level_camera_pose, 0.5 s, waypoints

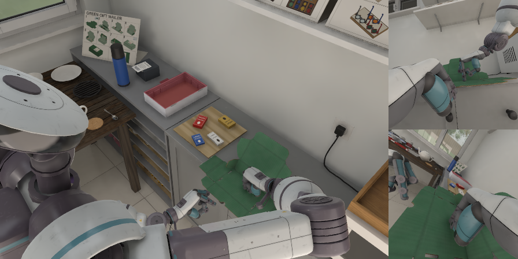R 215 1139 825, -14 95 28, -46 -32 83, 0, tips 30 54 100, 26 59 153, 8 54 93. L 61 1163 754, 80 54 26, -29 73 -62, 0, tips 29 -54 100, 26 -60 154, 8 -54 93. Base. Camera 1958, -1 69 72, 100 1 0
R554785456486595528454468583000t500500500i500500500m500500500 L515791438580554526471573438000t500500500i500500500m500500500 B500500500

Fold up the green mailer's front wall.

R554789456487595528454469583000t500501500i500501500 L517789448580554527471573438000i500501500m501500501
